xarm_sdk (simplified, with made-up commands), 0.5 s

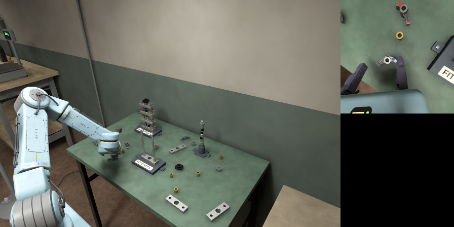R 512 245 49, 42 40 -81, 68 -73 0, 72. Base. Camera -26 -592 767, 67 58 -47, 63 -77 -5
arm.set_servo_cartesian([512.4, 245.1, 49.3, -179.9, -35.5, 42.9])
arm.set_gripper_position(845)
base.move(0.0, 0.0, 0.0)

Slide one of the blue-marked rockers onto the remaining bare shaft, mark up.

arm.set_servo_cartesian([511.0, 244.7, 40.9, -179.9, -35.5, 41.4])
base.move(-0.2, 0.0, 0.0)
